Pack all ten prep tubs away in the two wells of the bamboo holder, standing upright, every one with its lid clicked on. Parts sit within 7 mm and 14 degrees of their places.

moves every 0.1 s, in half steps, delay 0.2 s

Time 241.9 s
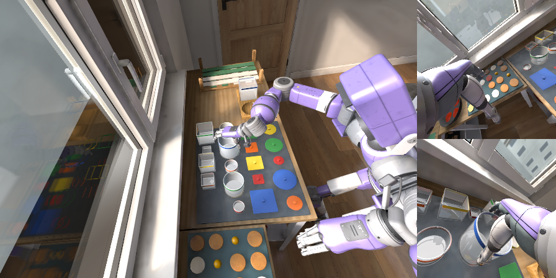C551 R497705406485598508412483545096t506486621i521617617m504606621r487604620e570665453 L555644281500600500600500505096t515512623i521394624m504394625r487393622e610642231

R500478500
R500476500
R500474500
R500476500
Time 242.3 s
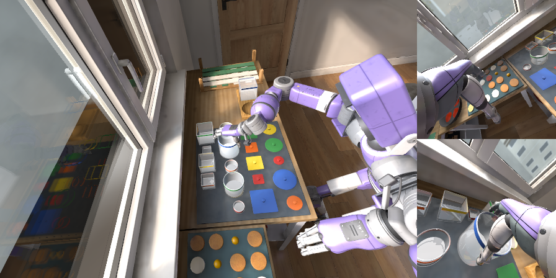C551 R497702406485599508412483545096t506486621i521617617m504606622r487604620e570664453 L555644281500600500600500505096t515512623i521394624m504394625r487393622e610642231

R500482500
hold
hold
hold
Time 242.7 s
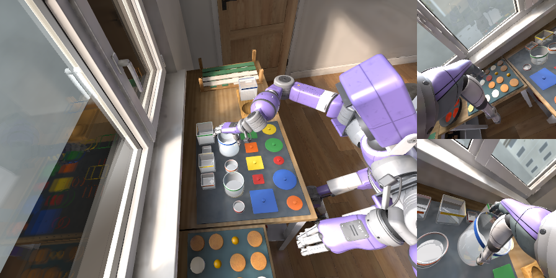C551 R497698406485599508412483545096t506487621i521617617m504606622r487604620e570662453 L555644281500600500600500505096t515512623i521394624m504394625r487393622e610642231

R502496502
R502490502
R504474509e507482507
R509460516502500500500
R516446532
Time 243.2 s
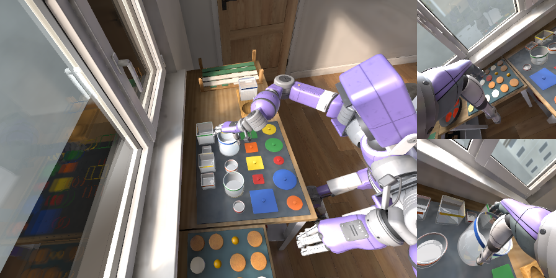C551 R498696406485599508412483545096t506487621i521617617m504606622r487604620e570661454 L555644281500600500600500505096t515512623i521394624m504394625r487393622e610642231

R524442547502500498500
R534448569505500497500
R542458587505500497500
R549476597505500497500
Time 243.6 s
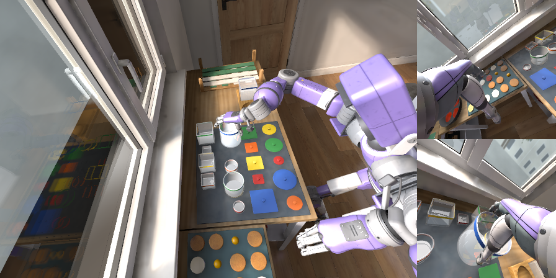C551 R503684416485598510412482544096t506487621i521617617m504606622r487604620e577656460 L555644281500600500600500505096t515512623i521394624m504394625r487393622e611642231

R555490608507500497500
R556502610507500495500
R556512610507500495500
R554518612507500497500
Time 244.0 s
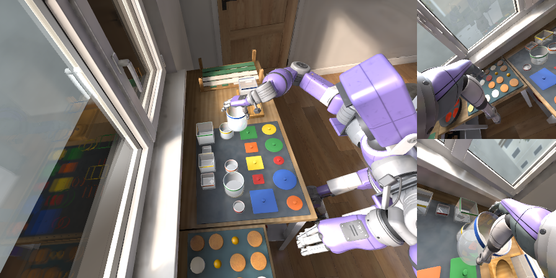C551 R514682438488598514412483543096t506487621i521617617m504606622r487604620e595657472 L555644281500600500600500505096t515512623i521394624m504394625r487393622e611642231

R555524610507500497500
R555530608507502495500
R553534606
R546536592505500497500
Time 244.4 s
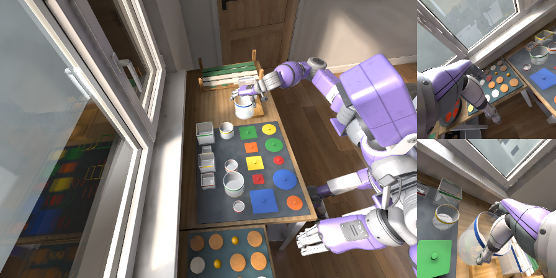C551 R526686462490598519411483543096t506487621i521617617m504606622r487604620e618659478 L555644281500600500600500505096t515512623i521394624m504394625r487393622e611642231

R540536579505500497500e571506503
R528530556504500499500e547510501
R519526538e533506498
R510518520
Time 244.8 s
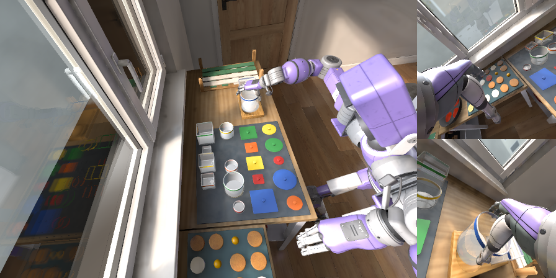C551 R534694479492597521411483542096t506487621i521617617m504606622r487604620e632660479 L555644281500600500600500505096t515512623i521394624m504394625r487393622e610642231

R504510509
R502502502
hold
hold
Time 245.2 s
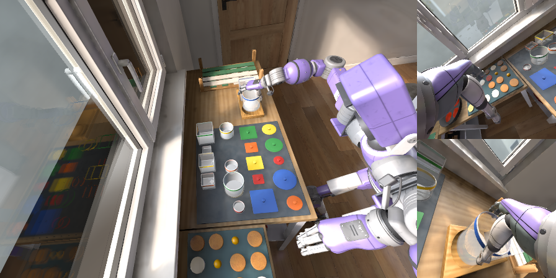C551 R536697481492597522411483542096t506487621i521617617m504606622r487604620e635660478 L555644281500600500600500505096t515512623i521394624m504394625r487393622e611642231

hold
R500506498502500498500
R500512498505500497500
R500516498
R498516498502500498500
R499516496
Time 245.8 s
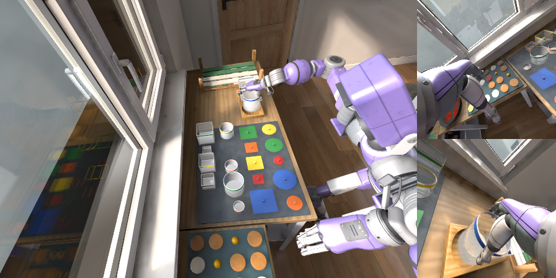C551 R536698481493597524411483542096t506487621i521617617m504606622r487604620e634660478 L555644281500600500600500505096t515512623i521394624m504394625r487393622e611642231

R497514493
R496508491
R496504489
R498506498493500503500
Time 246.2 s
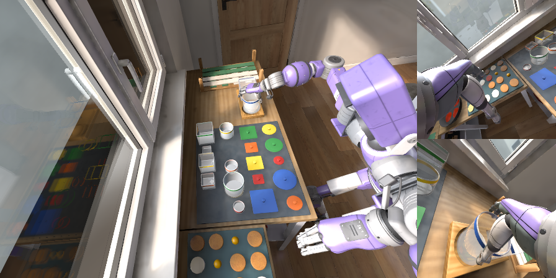C551 R535701481493597524411483542096t506487621i521617617m504606622r487604620e634660478 L555644281500600500600500505096t515512623i521394624m504394625r487393622e610642231

R504508509487500506500
R509512518484500507500
R509512516486500508500
R508510514491500506500
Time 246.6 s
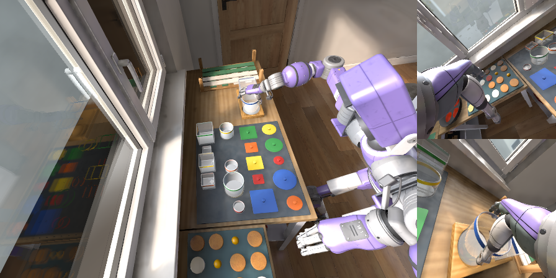C551 R535703480491598520411483543096t506487621i521617617m504606622r487604620e635660478 L555644281500600500600500505096t515512623i521394624m504394625r487393622e610642231

R505506507493500503500
R502504502
hold
hold
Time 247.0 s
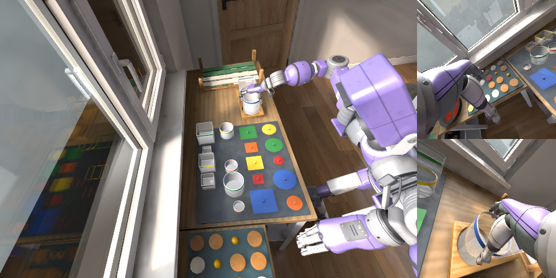C551 R536705483487598512412483544096t506487621i521617617m504606621r487604620e639660478 L555644281500600500600500505096t515512623i521394624m504394625r487393622e611642231

R500502500500500500500t499502500m500499500r500497501 L500500500
R500500500t501500500m500499500r500500501
Rt500499499i500501499m500501499r500501500
R500496502t500497499i500502498m500502499r500501500
R500480502t500497499i500503498m500503499r500502500
R500464500t500497498i500503498m500503498r500502500
R500450500t502495498i500501500m500503499r500503500
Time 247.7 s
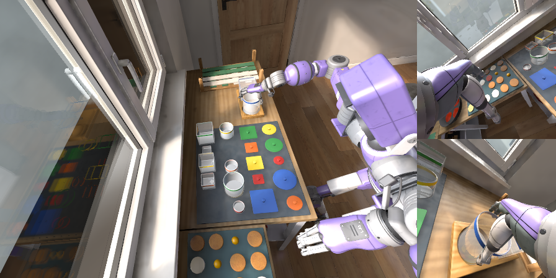C551 R536704483487598512412483544096t507485620i521618616m504608621r486606620e639660478 L555644281500600500600500505096t515512623i521394624m504394625r487393622e611642231

R500448500t504494498i500499502m500505500r501506498
R500458500t505495499i500497503m500505500r501510495e496506501
R500474500t504497499i500496502m500504499
R498490500m500503499
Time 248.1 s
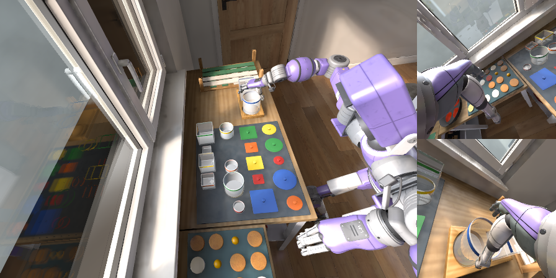C551 R536694483487598512412483544096t509479618i521620616m503613620r487611619e639660478 L555644281500600500600500505096t515512623i521394624m504394625r487393622e611642231

Rt502500499i500499500
R500500500t503500500
hold
hold
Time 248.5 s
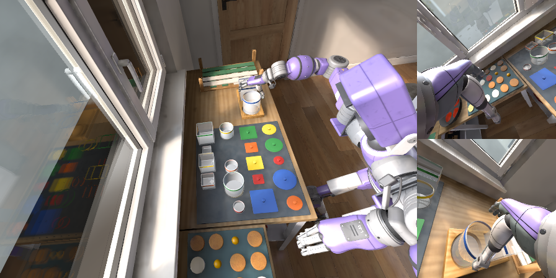C551 R536692483487598512412483544096t513477617i521616617m503617619r487618615e638660478 L555644281500600500600500505096t515512623i521394624m504394625r487393622e611642231

hold
Ri500500501m501499500
Rt500502502i498497503m500485503r500492503
Rt500506504i496493505m500451493r500459502
Rt500509505i495490505m502434468r502429476
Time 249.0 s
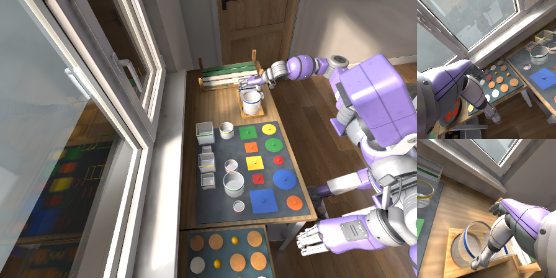C551 R536692483487598512412483544096t515477617i521617618m504616619r487618615e638660478 L555644281500600500600500505096t515512623i521394624m504394625r487393622e611642231

Rt500509504i496491504m503448456r502438455
Ri498495502m502477469r504468453
Rm501495488
Rm500499494
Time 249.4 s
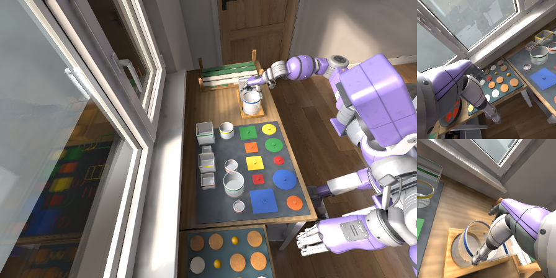C551 R536692483487598512412483544075t515486622i515606623m506546584r489543584e638660478 L555644281500600500600500505096t515512623i521394624m504394625r487393622e611642231

Rr500500496
R500500498t500510501i500495501r500500498
R499502496500502500500t500515501i500489501
R500504490500504500500t500515498i500489501
